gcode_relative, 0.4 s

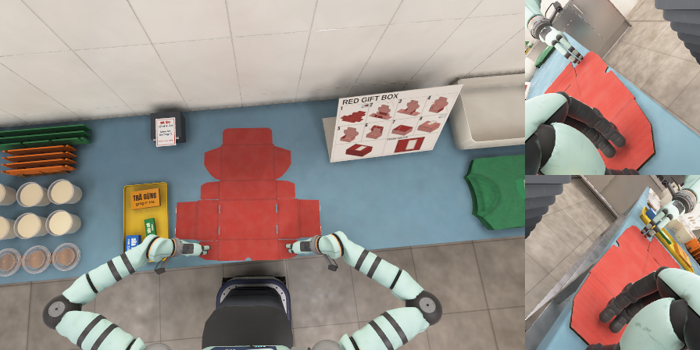R 403 -183 818, 0 11 -99, 0 99 11, 22, tips 13 22 105, 18 56 105, 3 57 105. L 402 176 818, 0 -11 -99, 0 99 -11, 22, tips 13 -22 105, 18 -57 105, 3 -57 105. Base. Camera 429 -63 1990, 21 0 -98, -2 -100 0

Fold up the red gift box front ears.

T1 G91 G1 X-0.5 Y12.1 Z-4.7 A0.0 B0.0 C0.0 S22.2
T2 G91 G1 X-0.2 Y-12.1 Z-4.7 A0.2 B-0.2 C-0.1 S22.2
